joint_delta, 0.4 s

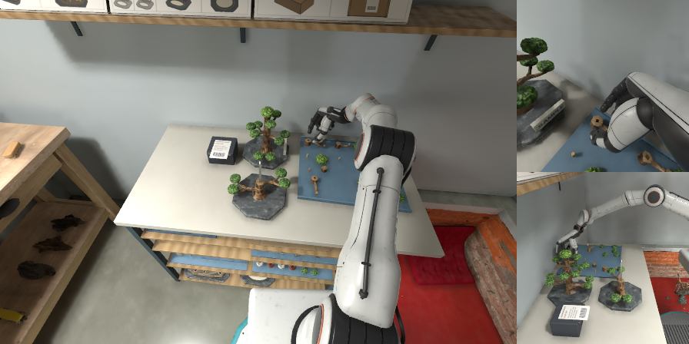R joints 17 61 54 33 54 -60, 864 -71 77, -5 38 -93, 99 15 1, 28, tips 21 32 177, 21 101 178, 9 62 105, -14 57 94, -31 55 85. Torso joints 573. Base. Camera 20 158 786, 65 2 -76, 3 -100 0

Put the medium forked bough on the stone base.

R493552455513488503499t500500500i500500500m500500500r500500499l500500500
